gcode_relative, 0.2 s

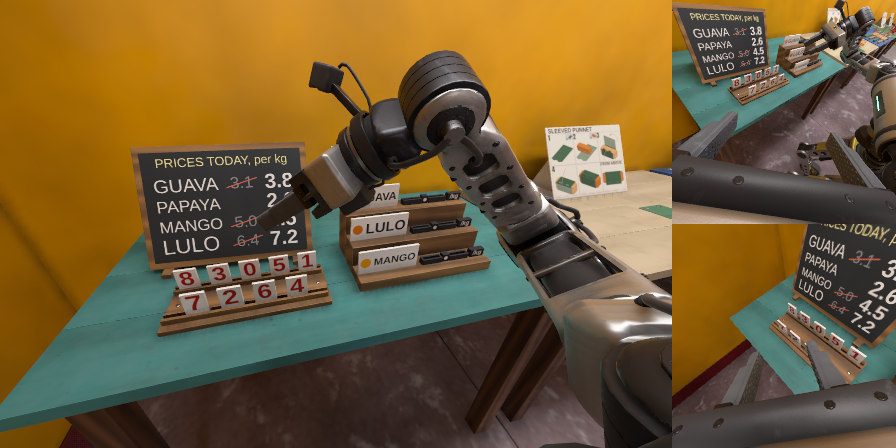R 398 -152 281, 65 47 -60, 61 -80 3, 55. L 313 310 355, 27 -84 -48, -94 -33 4, 110. Head -33 29. Camera 116 -50 420, 73 -48 -49, -55 -84 0

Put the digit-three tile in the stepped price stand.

T1 G91 G1 X25.4 Y12.8 Z-19.5 A-0.1 B1.8 C-8.0 S54.6
